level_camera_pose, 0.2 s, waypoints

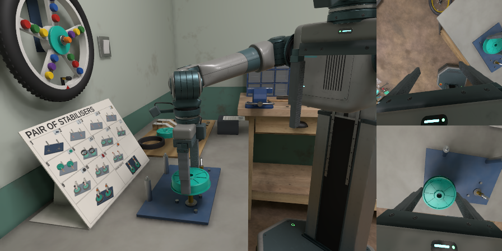R -8 345 621, 0 100 0, 23 0 97, 103. L 244 138 401, 0 100 0, -72 0 70, 128. Base. Camera 442, -1 29 96, 100 4 0
R498586405500600500523500597103 L561534350500600500428500570128 B500500500

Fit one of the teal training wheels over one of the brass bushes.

R498591405500600500523500597093
